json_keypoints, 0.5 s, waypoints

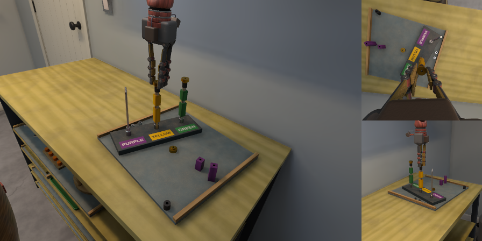R 642 -163 221, -1 1 -100, -1 100 1, 26. Base. Camera 107 -547 496, 74 40 -54, 51 -85 8
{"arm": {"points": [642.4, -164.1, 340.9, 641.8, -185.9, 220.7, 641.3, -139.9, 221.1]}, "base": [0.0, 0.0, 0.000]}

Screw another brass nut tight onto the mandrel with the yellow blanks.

{"arm": {"points": [641.9, -164.2, 341.1, 659.5, -187.7, 220.8, 623.4, -138.6, 221.4]}, "base": [0.1, 0.0, 0.000]}
